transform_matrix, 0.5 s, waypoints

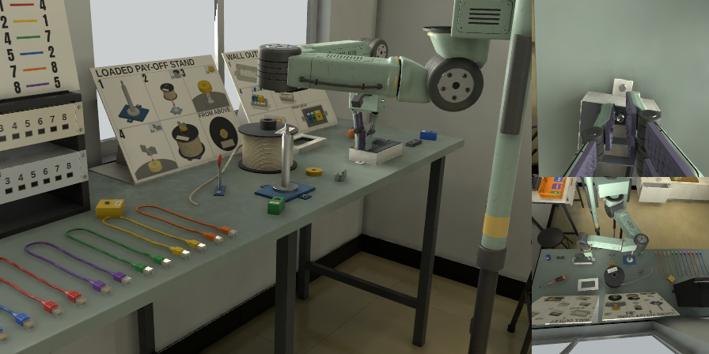R 463 -275 56, 0 0 -100, 99 -14 0, 11. Base. Camera 94 1282 464, 37 -88 -31, -92 -39 1
matrix: 0.141 0.990 0.000 0.463 0.990 -0.141 0.000 -0.275 0.000 0.000 -1.000 0.056; gripper: 0.011
base: 0.000 0.000 0.000

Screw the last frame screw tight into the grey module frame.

matrix: -0.284 0.959 0.000 0.461 0.959 0.284 0.002 -0.275 0.002 0.001 -1.000 0.056; gripper: 0.016
